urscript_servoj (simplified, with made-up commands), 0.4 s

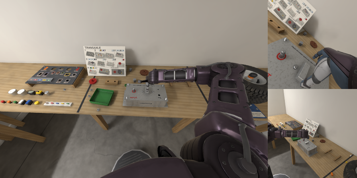R joints 89 62 -112 111 41 -62 91, 510 -274 175, 1 2 -100, 92 -38 0, 51, tips 13 -4 104, 13 82 105, 5 37 62, -8 35 55, -18 33 50. Torso joints 805. Base. Head -20 50. Camera 123 -30 672, 60 -22 -77, -34 -94 0
servoj([1.5514, 1.0742, -1.9563, 1.9340, 0.7075, -1.0876, 1.5951])
rq_move(94)
set_thumb([0.013, -0.004, 0.104])
set_index([0.013, 0.082, 0.105])
set_middle([0.005, 0.037, 0.062])
set_ring([-0.008, 0.035, 0.055])
set_little([-0.018, 0.033, 0.050])
set_torso([0.805])
set_base([0.000, 0.000, 0.0000])
set_head([-0.3492, 0.8727])

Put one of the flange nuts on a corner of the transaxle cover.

servoj([1.5566, 1.0749, -1.9528, 1.9319, 0.7173, -1.0906, 1.5860])
set_thumb([0.013, -0.005, 0.104])
set_index([0.013, 0.083, 0.105])
set_ring([-0.008, 0.034, 0.055])
set_little([-0.017, 0.033, 0.050])
set_base([0.000, 0.000, -0.0001])
